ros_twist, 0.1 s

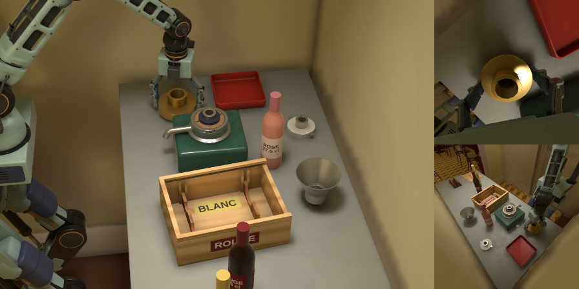R 501 194 26, -1 0 -100, 96 -28 -1, 113. Base. Camera 407 -1457 1373, 9 73 -67, 99 -12 1

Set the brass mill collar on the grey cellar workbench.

twist: {linear: {x: 0.000, y: 0.000, z: -0.021}, angular: {x: 0.00, y: 0.00, z: 0.00}}
gripper: {position: 0.104}
cmd_vel: {linear: {x: 0.000, y: 0.000}, angular: {z: 0.00}}
